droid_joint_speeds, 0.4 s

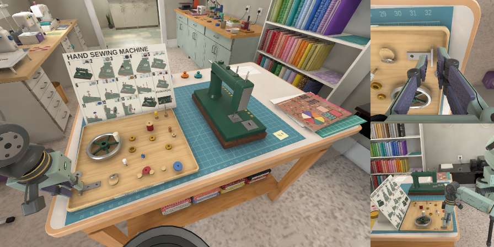R joints -107 92 65 133 77 98 150, 510 218 62, 17 1 -98, -3 100 0, 16. Torso joints 616. Base. Head -17 43. Camera 235 -25 481, 70 -22 -68, -30 -96 0

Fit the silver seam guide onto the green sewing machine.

[-0.03, -0.10, 0.17, 0.08, 0.17, -0.07, 0.00, 0.87, 0.000, 0.000, 0.000, 0.000, 0.00, 0.00]
